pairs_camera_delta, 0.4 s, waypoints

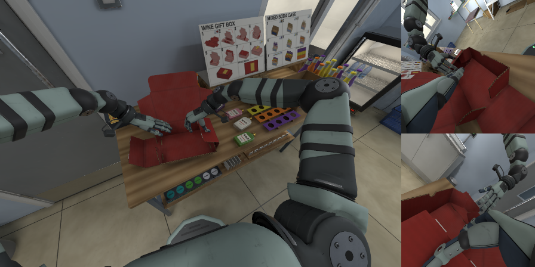R -37 -17 611, -17 64 75, -95 10 -30, 62, tips 41 -29 87, 18 46 105, 3 46 105, -10 46 103. L -211 9 557, -9 62 78, -96 15 -23, 25, tips 46 -87 63, 22 -121 81, 4 -128 86, -15 -122 82. Base. Camera 1366, 0 -62 -79

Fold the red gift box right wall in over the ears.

R: position x=-1 y=+0 z=+0 rotation rx=+0.0 ry=+0.1 rz=+0.0 grip=-3 thumb thumb_x=+6 thumb_y=+3 thumb_z=-1 index index_x=+0 index_y=+0 index_z=+0 middle middle_x=+0 middle_y=+0 middle_z=+0 ring ring_x=+0 ring_y=+0 ring_z=+0 | L: position x=+0 y=+0 z=+0 grip=-1 thumb thumb_x=+0 thumb_y=+0 thumb_z=+0 index index_x=+1 index_y=+0 index_z=+0 middle middle_x=+0 middle_y=+1 middle_z=+1 ring ring_x=+0 ring_y=+0 ring_z=+0 | base forward=+0 left=+0 turn_left=+0.0
